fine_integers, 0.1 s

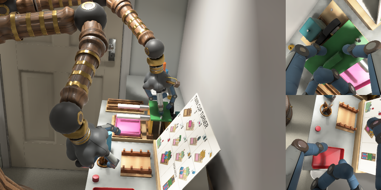R 593 -415 173, 29 50 -82, 86 -50 0, 45, tips 0 -32 179, 109 0 179, 0 32 179, 26 0 113. L 824 50 140, 20 5 -98, 1 -100 -5, 68, tips 0 43 178, 35 0 180, 0 -44 180, 26 0 114. Base. Camera 645 -1269 826, 6 90 -43, 100 -3 9
59294,-41514,17329,-23731,-13668,-7529,4467,0,-3205,17907,10946,2,17896,-13,3223,17878,2566,1,11324,82415,4980,13965,-30761,-91,-3121,6803,0,4318,17844,3509,0,18034,29,-4445,18015,2585,-1,11369,0,0,0

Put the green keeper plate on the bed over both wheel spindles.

59338,-41498,17304,-23729,-13666,-7525,4519,0,-3196,17907,10935,2,17900,-13,3235,17875,2564,1,11310,82347,5022,13855,-30731,-89,-3100,6094,0,3509,17998,3015,0,17852,29,-4527,18024,2588,-1,11382,-1,-3,-3
